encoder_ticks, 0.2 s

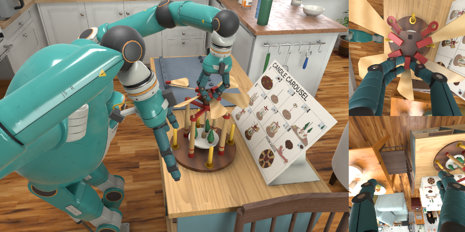R joints 96 127 -39 124 121 -92 -57, 334 -387 339, 34 0 -94, 0 100 0, 126, tips 0 -75 146, 12 74 147, -12 74 147. L joints 134 24 -81 61 -64 101 74, 482 -77 268, -7 5 -100, 99 12 -7, 8, tips 0 14 146, 12 -11 146, -12 -11 147. Torso joints 428. Base. Camera 304 -802 728, 7 80 -60, 100 -8 1
3145,3494,1600,3463,3428,997,1399,126,0,-75,146,12,74,147,-12,74,147,3575,2317,1127,2737,1325,3197,2889,8,0,14,146,12,-11,146,-12,-11,147,428,0,0,2048

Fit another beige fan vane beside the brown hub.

3145,3494,1600,3463,3428,997,1399,126,0,-75,146,12,74,147,-12,74,147,3575,2317,1127,2737,1325,3197,2889,7,0,14,146,12,-12,146,-12,-12,147,428,0,0,2048
